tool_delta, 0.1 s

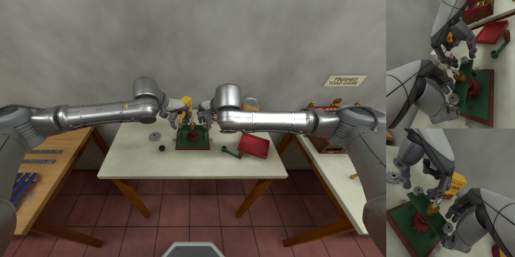R 52 468 476, 0 100 0, -35 0 94, 37, tips 14 24 134, 25 77 135, 6 78 135, -11 43 71. L -58 467 475, 0 100 0, -76 0 -65, 37, tips 14 -24 134, 26 -77 136, 7 -78 135, -11 -44 71. Base. Head 0 46. Camera 1341, 0 72 69, 100 0 0

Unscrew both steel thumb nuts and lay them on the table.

R500499502500500500493t501504500i500496500m500496500r500500500 L501500501500500500490t501495500i500506500m500505500r500500500 B500500500
